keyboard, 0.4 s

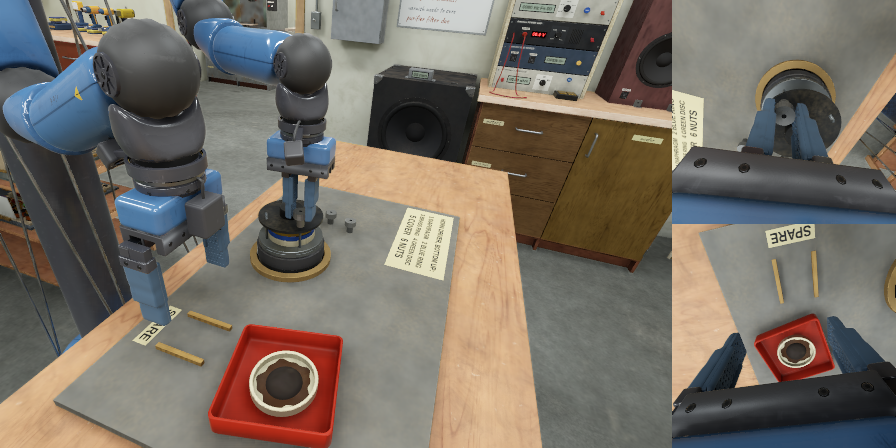R -147 282 320, 0 100 0, 34 0 94, 94. L -38 299 526, 0 100 0, -98 0 22, 23. Base. Camera 1287, 4 52 85, 100 -7 0

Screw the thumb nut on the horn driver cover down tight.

L> e51 x23
